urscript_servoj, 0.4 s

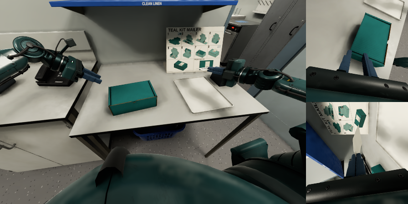R joints 98 104 -107 112 -30 13 28, 480 -441 158, 91 34 -23, -24 0 -97, 0. L joints 86 41 -77 80 -64 66 -46, 568 105 149, 12 -69 -71, -99 -17 0, 28. Torso joints 307. Base. Head -17 46. Camera 106 -23 416, 66 -20 -72, -29 -96 0
servoj([1.7108, 1.8184, -1.8674, 1.9493, -0.5237, 0.2321, 0.4813]) # right
rq_move(255) # right
servoj([1.5048, 0.7121, -1.3523, 1.3892, -1.1111, 1.1572, -0.8083]) # left
rq_move(189) # left
set_torso([0.307])
set_base([0.000, 0.000, 0.0000])
set_head([-0.2912, 0.8042])

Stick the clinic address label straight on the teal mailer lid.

servoj([1.4360, 1.7435, -1.6468, 2.0633, -0.6466, 0.0575, 0.6537]) # right
servoj([1.5043, 0.7123, -1.3520, 1.3886, -1.1106, 1.1572, -0.8093]) # left
set_head([-0.2887, 0.8020])
